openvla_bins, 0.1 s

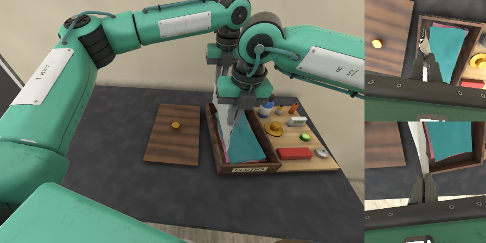R 136 -4 443, -1 69 72, 100 1 1, 2. L 132 -142 578, 0 69 72, 100 1 -1, 8. Base. Head 20 46. Camera 518, 0 -69 -72

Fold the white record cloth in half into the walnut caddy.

129 129 127 128 127 128 0 129 129 128 128 128 128 13 128 128 128 128 128
